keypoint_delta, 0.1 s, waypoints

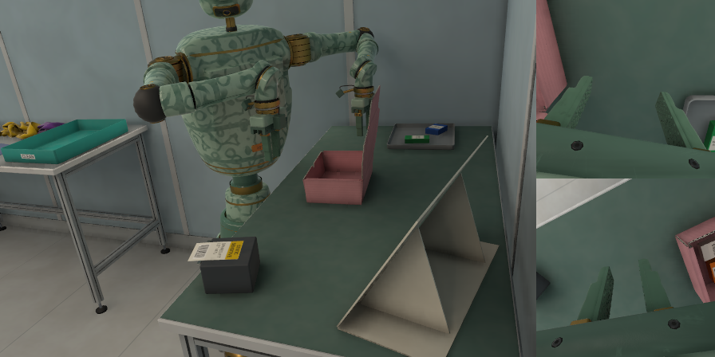R -35 404 1159, -1 100 -1, 55 1 83, 30. L 289 478 1529, -1 100 -1, 56 1 83, 72. Base. Camera 595, -4 38 92, 99 12 0

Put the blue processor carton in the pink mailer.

R501500501499499499499499499 L534500555502498503501500503 B500500500
